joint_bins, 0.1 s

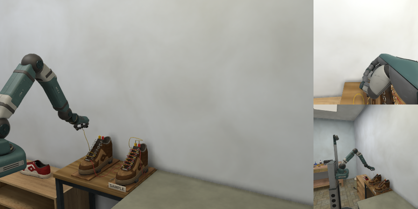R joints -16 38 113 -25 39, 649 198 229, 25 46 -85, 96 -25 15, 0, tips 18 38 106, 19 51 107, 7 44 65. Torso joints 750. Camera -510 -1370 876, 74 62 -25, 64 -77 0

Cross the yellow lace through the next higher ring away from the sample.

126 136 122 138 104 0 128 128 128 128 128 128 128 128 128 128
